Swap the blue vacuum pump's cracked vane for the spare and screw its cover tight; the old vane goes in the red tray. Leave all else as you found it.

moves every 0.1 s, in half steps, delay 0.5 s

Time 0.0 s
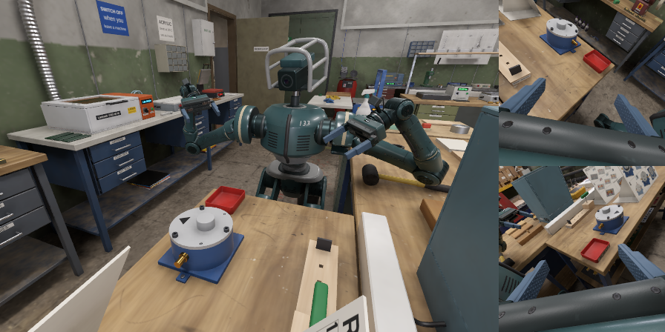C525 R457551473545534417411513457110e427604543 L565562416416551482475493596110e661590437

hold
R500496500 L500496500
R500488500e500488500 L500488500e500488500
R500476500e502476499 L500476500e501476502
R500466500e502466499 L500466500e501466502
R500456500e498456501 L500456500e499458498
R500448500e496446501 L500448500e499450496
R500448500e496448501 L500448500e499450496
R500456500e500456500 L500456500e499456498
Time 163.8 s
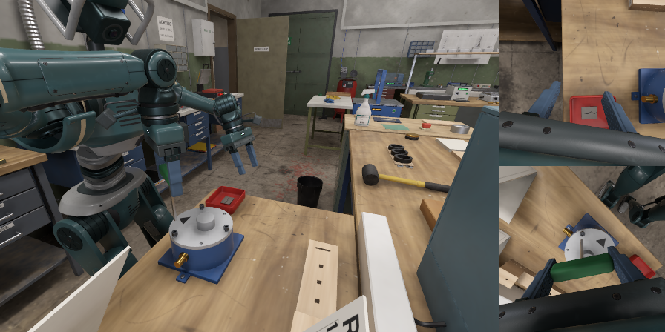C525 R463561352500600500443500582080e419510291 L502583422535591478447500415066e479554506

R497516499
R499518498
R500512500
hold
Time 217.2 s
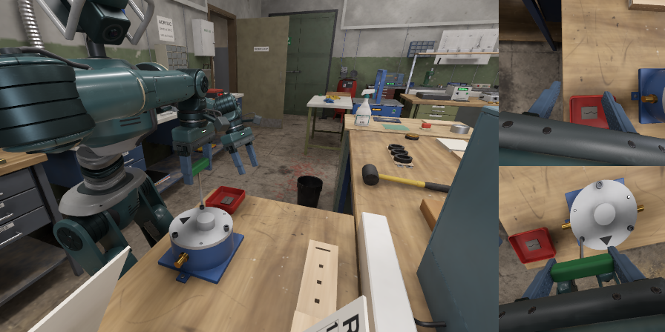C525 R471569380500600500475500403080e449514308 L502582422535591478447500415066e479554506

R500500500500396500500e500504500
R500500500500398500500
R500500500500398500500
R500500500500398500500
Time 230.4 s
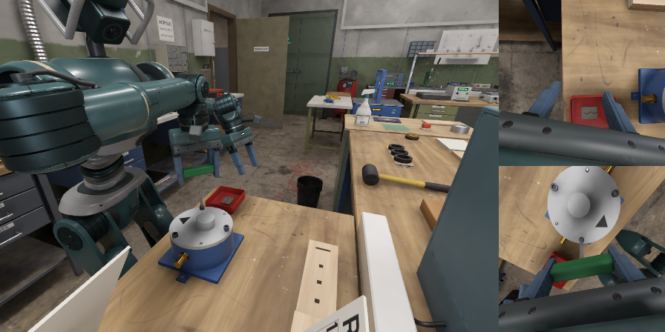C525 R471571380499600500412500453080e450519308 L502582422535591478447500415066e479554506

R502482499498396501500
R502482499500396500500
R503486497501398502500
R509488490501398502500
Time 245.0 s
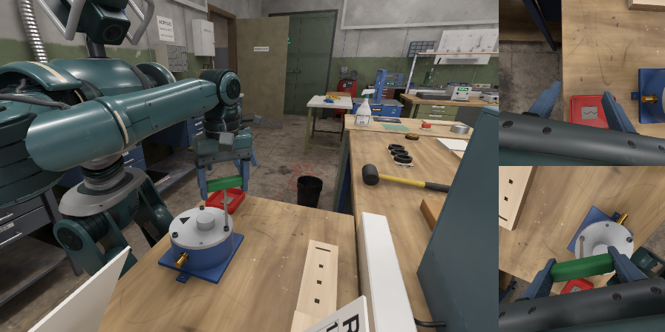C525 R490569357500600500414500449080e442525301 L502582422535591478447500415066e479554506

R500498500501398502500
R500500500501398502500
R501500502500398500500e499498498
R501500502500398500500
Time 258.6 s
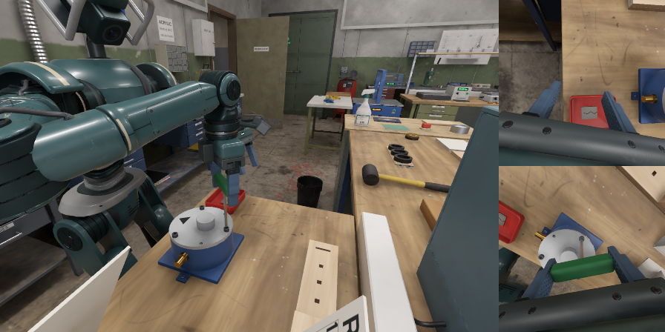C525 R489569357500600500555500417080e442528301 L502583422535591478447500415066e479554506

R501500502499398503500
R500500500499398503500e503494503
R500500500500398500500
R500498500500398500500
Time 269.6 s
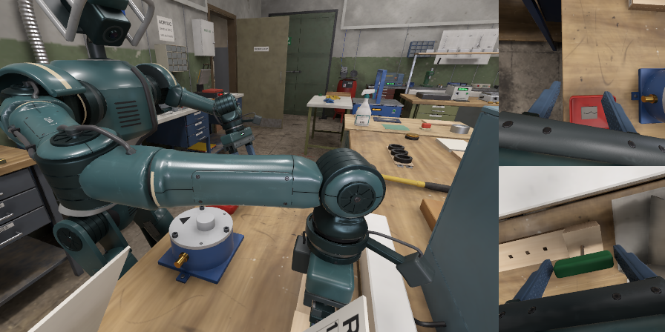C525 R528587303499600500466500406097e454533313 L502583422535591478447500415066e479554506

R462454517485500465500
R462464519487500466500
R468472516491498474500
R480482513493498484500
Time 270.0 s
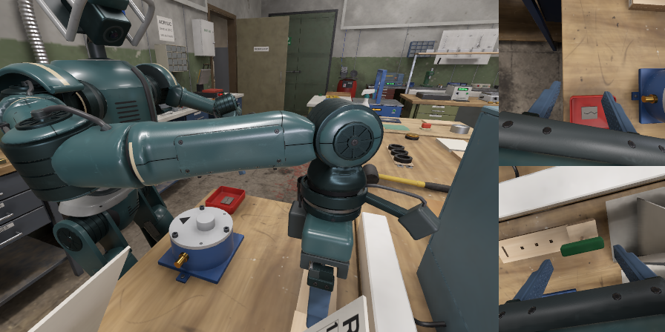C525 R527573304505600497466499406097e451528309 L502583422535591478447500415066e479554506

R492492506497500493500
hold
hold
R501502502500498500500
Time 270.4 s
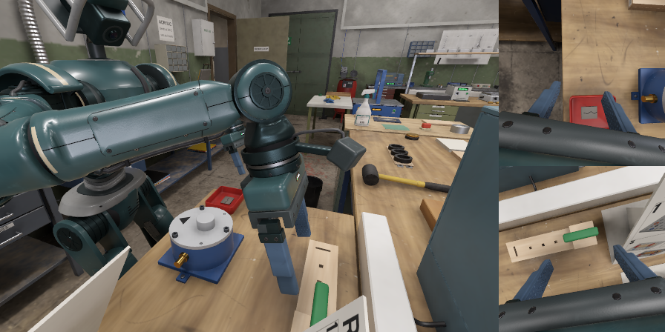C525 R519563307529595487465497406097e434527296 L502582422535591478447500415066e479554506

hold
R500500500
hold
hold
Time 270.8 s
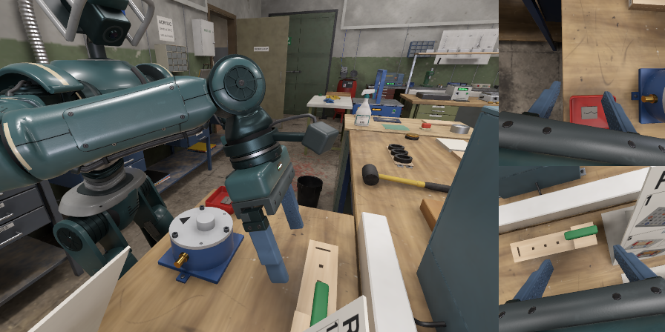C525 R517561308534593484465497406097e429526293 L502583422535591478447500415066e479554506

hold
hold
hold
hold
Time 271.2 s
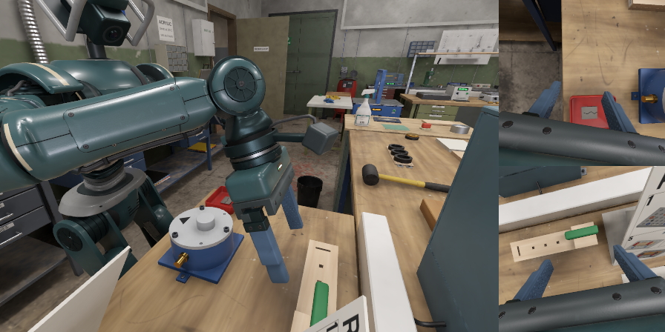C525 R517562308534593485466497406097e429527293 L502583422535591478447500415066e479554506

hold
hold
hold
hold
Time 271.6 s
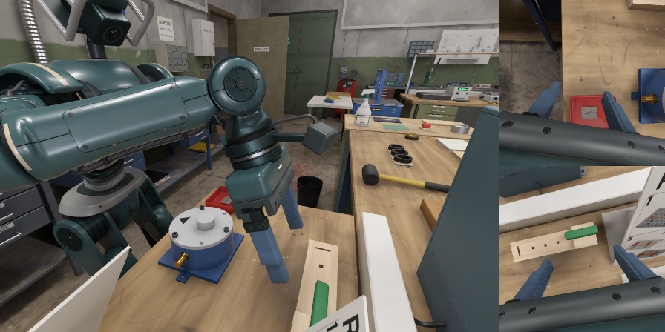C525 R517561308534593485466497406097e429527293 L502583422535591478447500415066e479554506

hold
hold
hold
hold
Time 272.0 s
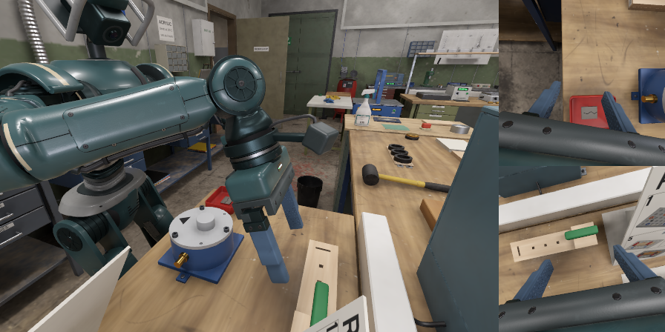C525 R517561308534593485466497406097e429527293 L502583422535591478447500415066e479554506

done
